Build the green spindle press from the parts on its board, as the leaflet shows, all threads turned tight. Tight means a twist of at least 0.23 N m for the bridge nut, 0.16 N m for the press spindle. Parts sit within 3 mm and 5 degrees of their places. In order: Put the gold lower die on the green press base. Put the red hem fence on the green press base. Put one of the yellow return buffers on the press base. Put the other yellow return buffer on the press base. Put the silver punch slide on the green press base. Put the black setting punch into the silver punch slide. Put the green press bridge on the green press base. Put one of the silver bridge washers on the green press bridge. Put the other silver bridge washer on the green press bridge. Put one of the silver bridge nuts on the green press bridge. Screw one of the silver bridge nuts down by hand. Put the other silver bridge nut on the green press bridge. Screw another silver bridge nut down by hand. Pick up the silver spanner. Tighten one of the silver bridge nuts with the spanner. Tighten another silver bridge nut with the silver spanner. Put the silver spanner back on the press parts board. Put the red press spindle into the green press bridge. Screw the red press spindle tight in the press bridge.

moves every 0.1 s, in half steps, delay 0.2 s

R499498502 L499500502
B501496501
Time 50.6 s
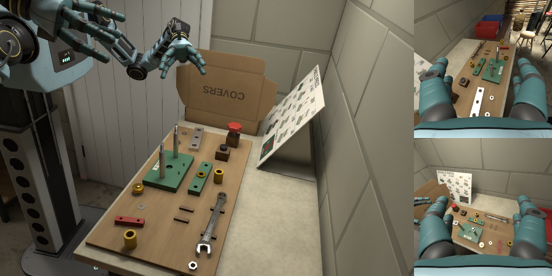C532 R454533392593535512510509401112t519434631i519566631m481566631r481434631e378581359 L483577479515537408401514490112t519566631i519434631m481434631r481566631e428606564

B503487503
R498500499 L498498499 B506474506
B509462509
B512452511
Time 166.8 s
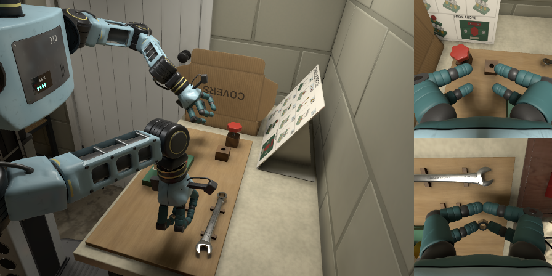C532 R492626365517598496482499402000t519493608i519507608m481515608r481485608e427567315 L510612463575565486482500402030t519523609i519477609m481476609r481524609e434568539

R462448592502370499500e525480518
R462448592502370499500
R462450592500370500500
R462452592501370502500
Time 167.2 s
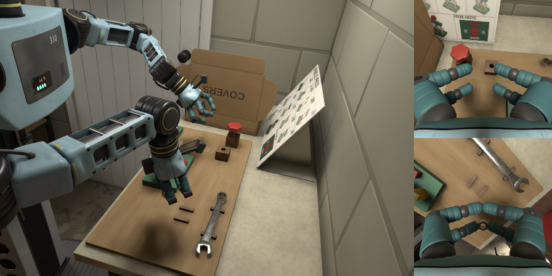C532 R486618380515599508550499413000t519493608i519507608m481515608r481485608e429565316 L510611463575564486482500402030t519523609i519477609m481476609r481524609e434568539

R462454592501368502500
R462458592501368502500
R462462592502368501500
R462468592502370501500
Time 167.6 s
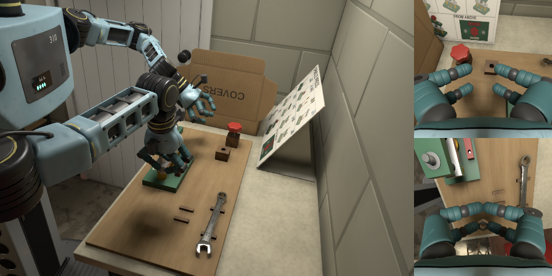C532 R480611395506599515594500466000t519493608i519507608m481515608r481485608e436562322 L510612463575565486482500402030t519523609i519477609m481476609r481524609e434568539

R462478592500370500500
R463488590500376500500
R468502574500394500500
R475512556502420501500
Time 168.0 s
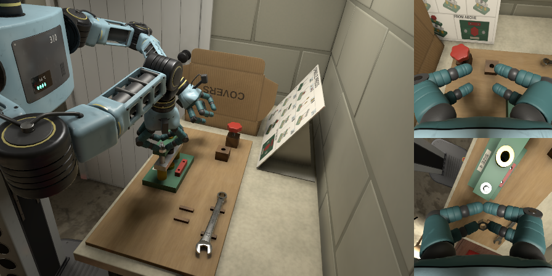C532 R474606409494599516593500536000t519493608i519507608m481515608r481485608e444561332 L510612463575565486482500402030t519523609i519477609m481476609r481524609e434568539

R484512533502450499500
R489508515
hold
hold
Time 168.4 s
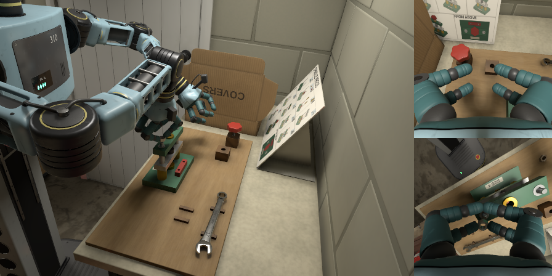C532 R470607419487599511565501576000t519493608i519507608m481515608r481485608e449561343 L510612464575565486482500402030t519523609i519477609m481476609r481524609e434568539

R498500499
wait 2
R498502499
R495504497
R495510497
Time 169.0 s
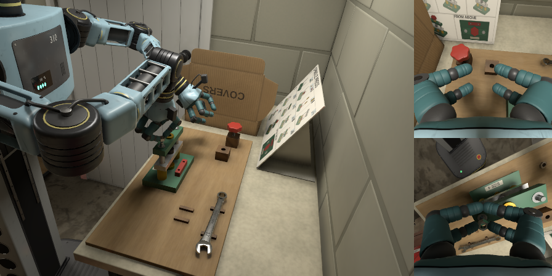C532 R470607420487599511562500578000t519493608i519507608m481515608r481485608e449561343 L510612464575565486482500402030t519523609i519477609m481476609r481524609e434568539

R498512499
R498514499
R498512499
R498510499
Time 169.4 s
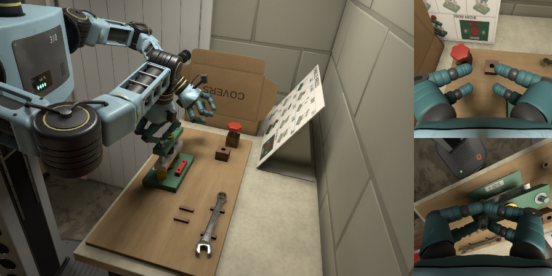C532 R470609420487599511562500578000t519493608i519507608m481515608r481485608e449562343 L510612464575565486482500402030t519523609i519477609m481476609r481524609e434568539

R498508499
hold
Rr500502500
hold
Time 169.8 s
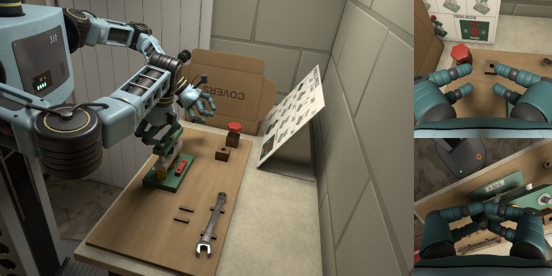C532 R470610420487599511562500578000t519493608i519507608m481514608r481486608e449563343 L510612464575565486482500402030t519523609i519477609m481476609r481524609e434568539

hold
R505502503500548500500
R513502509500596500500
R519502510501638502500
R523502509501654502500
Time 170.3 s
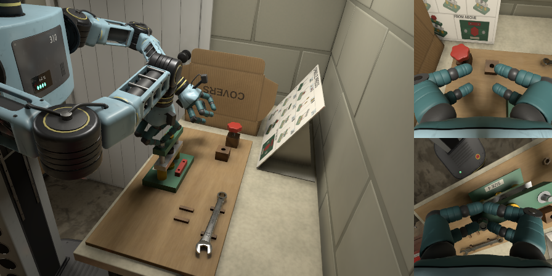C532 R470611420488599512570500572000t519493608i519507608m481514608r481486608e449563343 L509612464575564486482500402030t519523609i519477609m481476609r481524609e434568539

R525502502502660499500
R526502497502662499500
R524502490502664499500
R523502486502664499500
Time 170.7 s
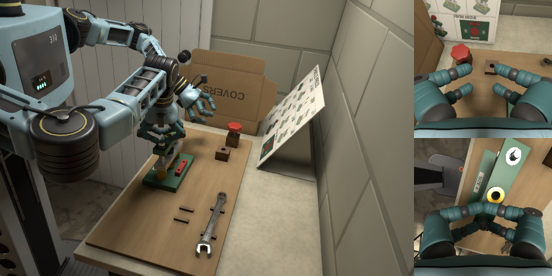C532 R474611422500599516600500500000t519493608i519507608m481514608r481486608e448563342 L510612464575565486482500402030t519523609i519477609m481476609r481524609e434568539

R520502480500664500500
R514502476500664500500
R509502473499664498500
R503502470499664498500
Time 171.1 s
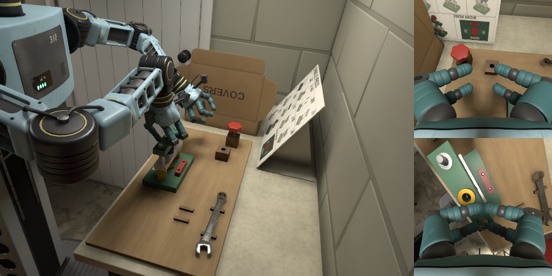C532 R478611420512599511564501424000t519493608i519507608m481514608r481486608e448563342 L510612464575565486482500402030t519523609i519477609m481476609r481524609e434568539

R496502470499664498500
R491502471499662498500
R485502473498662499500e509488518
R481502476498662499500e510468514
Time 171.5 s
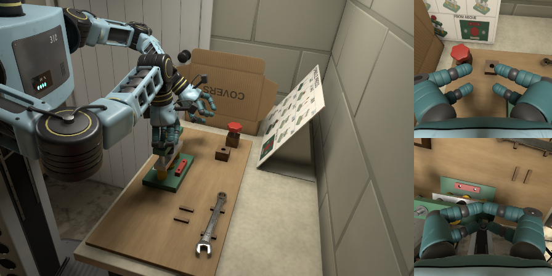C532 R479611416515599498483500401000t519493608i519507608m481514608r481486608e448564344 L510612464575565486482500402030t519523609i519477609m481476609r481524609e434568539

R476502479498664499500e512452513
R473502484498664501500e509460512
R468502490498664501500e506464509
R468500496498664501500e504478507
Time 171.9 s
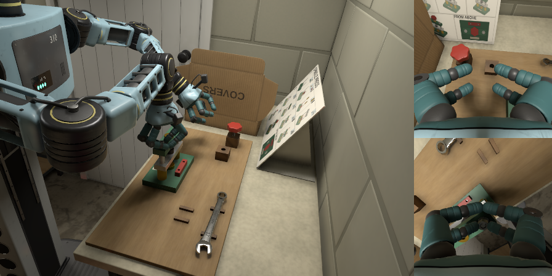C532 R477611412508599486414500449000t519493608i519507608m481514608r481486608e450561346 L510612464575565486482500402030t519523609i519477609m481476609r481524609e434568539

R469502502498664501500e504488509
R471502509498662501500e501504504 Le502500499
R473502515499662502500
R478502518499654502500
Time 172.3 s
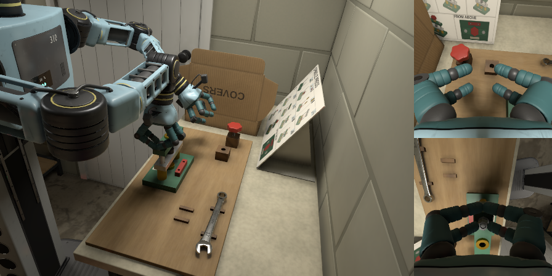C532 R472611411495599485406500533000t519493608i519507608m481514608r481486608e451557347 L510612464575565486482500402030t519523609i519477609m481476609r481524609e434568539

R483502515499616502500
hold
hold
hold
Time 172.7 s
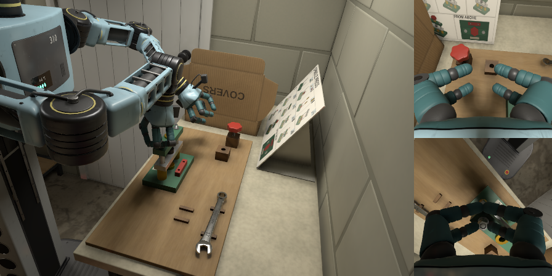C532 R469611414485599492454500589000t519493608i519507608m481514608r481486608e450558347 L510611463575564486482500402030t519523609i519477609m481476609r481524609e434568539

hold
hold
hold
R496502499500498500500t500497500i500503500m500500501r500499500
R498502499500496500500t500491501i500509501m500504501r500496501
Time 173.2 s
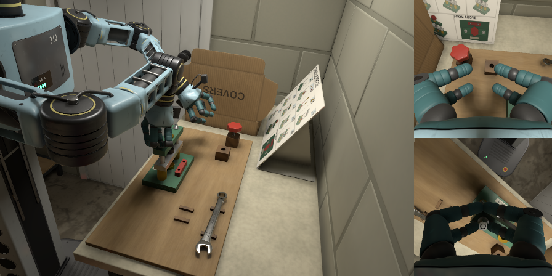C532 R469611414484599493461500592000t519493608i519507608m481514608r481486608e450559346 L510612464575565486482500402030t519523609i519477609m481476609r481524609e434568539

R497502497500486500500t500490501i500513501m500506501r500494501
R502502491500446500500t500489501m500506501
R509500485500402500500
R514498482500366500500
R518498483500348500500
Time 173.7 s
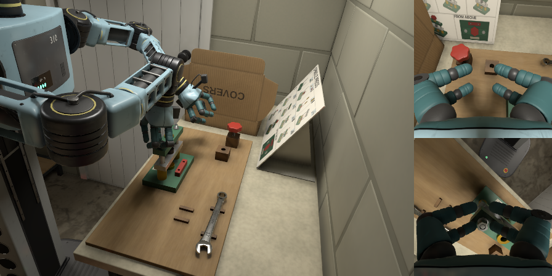C532 R469611414485599492454500589018t519483609i519518609m481519609r481481609e450559347 L510612464575565486482500402030t519523609i519477609m481476609r481524609e434568539

R522498488500340500500
R525498492500338500500
R524498498500338500500
R524500504500338500500
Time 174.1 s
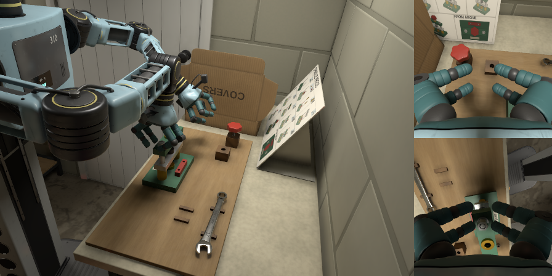C532 R472611412494599484406500533025t519479609i519520609m481521609r481480609e451557348 L510612464575564486482500402030t519523609i519477609m481476609r481524609e434568539

R521500509499338498500
R520500515499338498500
R515498519501338498500
R512498522502338499500
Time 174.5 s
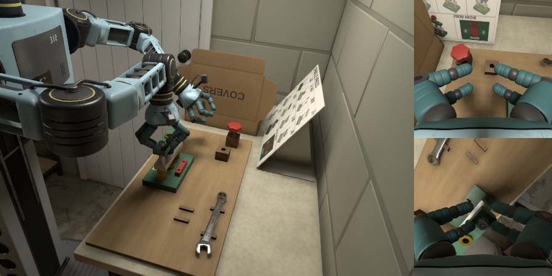C532 R477611412508599486414499449025t519479609i519520609m481521609r481480609e450555346 L510612464575565486482500402030t519523609i519477609m481476609r481524609e434568539

R506498523502338499500
R500498525502338499500
R494498524501338498500
R487498522501338498500
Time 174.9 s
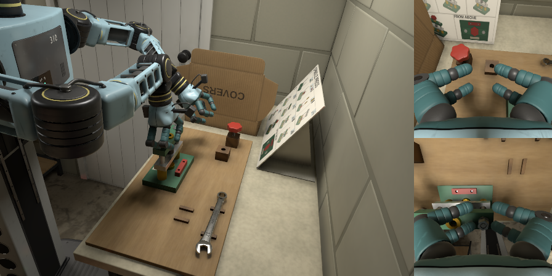C532 R479611416516599497484500401025t519479609i519520609m481521609r481480609e449554344 L510612464575564486482500402030t519523609i519477609m481476609r481524609e434568539

R482498519501338498500
R479500516502338499500
R476500512502338499500
R473500507502338499500
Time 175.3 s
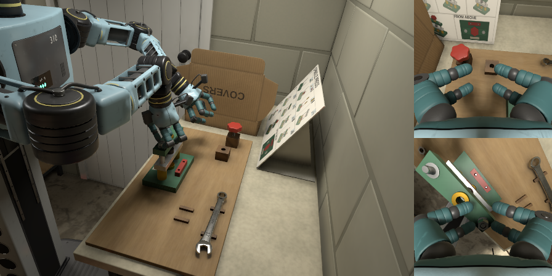C532 R478611420513599511565500424025t519479609i519520609m481521609r481480609e448554341 L510612464575565486482500402030t519523609i519477609m481476609r481524609e434568539

R471498501502338499500
R472498495502338499500
R475498490502338499500
R476500488500346500500
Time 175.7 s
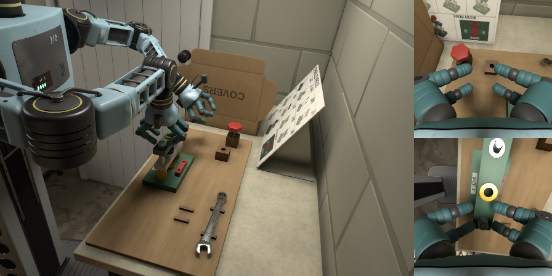C532 R474611422500599517600500501025t519479609i519520609m481521609r481480609e448556340 L510612464575565486482500402030t519523609i519477609m481476609r481524609e434568539

R482500488500386500500
R490500492500432500500
hold
hold
